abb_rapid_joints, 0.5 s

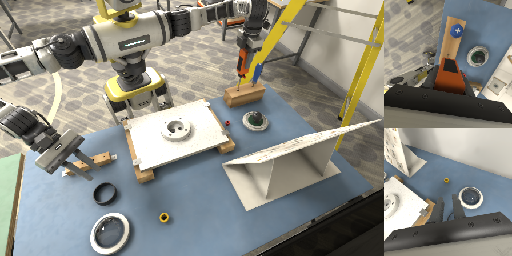R joints 64 91 -66 123 -88 38 -4, 451 -292 198, 63 43 -64, 57 -82 1, 21. L joints 105 95 -84 124 101 -108 -69, 287 399 226, 0 0 -100, 99 -17 0, 42. Torso joints 408. Base. Camera 814 -197 705, -54 34 -77, 53 85 1
T_ROB_R: MoveAbsJ [63.5,90.8,-65.7,123.1,-88.1,38.1,-4.0], vmax, fine, tool0;
T_ROB_R: g_MoveTo 20.7;
T_ROB_L: MoveAbsJ [104.8,95.4,-83.7,124.1,101.1,-107.9,-69.2], vmax, fine, tool0;
T_ROB_L: g_MoveTo 41.8;
Set_torso [408.4];
Set_base [0.0,0.0,0.0];

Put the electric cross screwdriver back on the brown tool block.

T_ROB_L: MoveAbsJ [102.6,96.4,-85.3,125.2,99.2,-104.7,-69.7], vmax, fine, tool0;
T_ROB_L: g_MoveTo 31.8;
Set_base [-0.2,-0.1,0.0];
